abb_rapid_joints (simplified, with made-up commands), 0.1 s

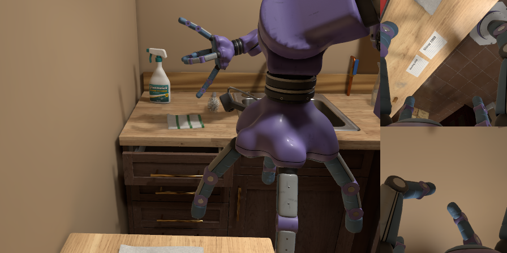R joints -11 95 114 7 -8 3, 696 -426 1197, 93 28 -22, -27 96 6, 37, tips 0 -34 177, 143 0 159, 0 23 175, -143 0 159. L joints -5 133 120 -75 77 -88, 444 406 1149, 0 0 -100, 0 -100 0, 195, tips 0 110 179, 110 0 179, 0 -110 179, -110 0 179. Camera 510 821 1456, 13 -91 -39, -99 -14 0
T_ROB_R: MoveAbsJ [-11.4,95.1,113.7,6.7,-8.4,2.9], v10, fine, tool0;
T_ROB_R: g_MoveTo 37.3;
T_ROB_R: Set_thumb [0.0,-33.5,176.6];
T_ROB_R: Set_index [143.4,0.0,159.5];
T_ROB_R: Set_middle [0.0,23.3,175.2];
T_ROB_R: Set_ring [-143.5,0.0,159.4];
T_ROB_L: MoveAbsJ [-5.4,132.6,120.3,-75.4,76.8,-87.5], v10, fine, tool0;
T_ROB_L: g_MoveTo 195.4;
T_ROB_L: Set_thumb [0.0,109.8,178.8];
T_ROB_L: Set_index [109.9,0.0,178.8];
T_ROB_L: Set_middle [0.0,-109.9,178.8];
T_ROB_L: Set_ring [-109.9,0.0,178.8];

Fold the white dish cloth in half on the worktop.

T_ROB_R: MoveAbsJ [-9.8,86.0,119.0,10.2,-21.4,-0.9], v400, fine, tool0;
T_ROB_R: g_MoveTo 17.9;
T_ROB_R: Set_thumb [0.0,-20.5,171.6];
T_ROB_R: Set_index [136.4,0.0,164.5];
T_ROB_R: Set_middle [0.0,10.4,168.2];
T_ROB_R: Set_ring [-136.4,0.0,164.4];
T_ROB_L: MoveAbsJ [-5.4,132.7,120.3,-75.4,76.8,-87.5], v10, fine, tool0;
